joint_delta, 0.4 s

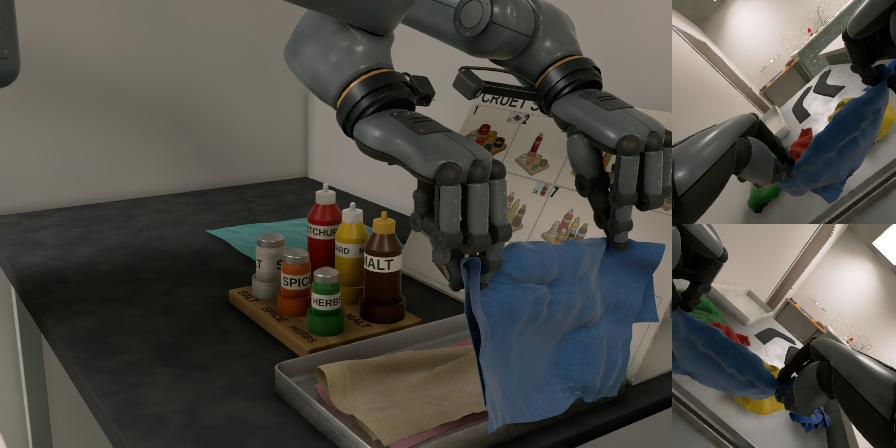R joints 88 32 -88 73 -135 84 -79, 673 -61 187, 19 -16 -97, 80 -55 24, 0, tips 16 41 122, 24 53 123, 6 45 63, -14 43 56. L joints 80 38 -85 57 110 -26 -20, 790 84 191, 20 -15 -97, -70 67 -25, 0, tips 14 -40 124, 24 -49 125, 6 -45 63, -14 -43 56. Torso joints 709. Base. Camera 749 -626 390, -29 91 -28, 95 31 1

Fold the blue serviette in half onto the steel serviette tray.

R496499498499497497503500t503515494i499486494m500500500r500500500 L493493502493498504496500t506476490i498521490m500500500r500500500 B500500500
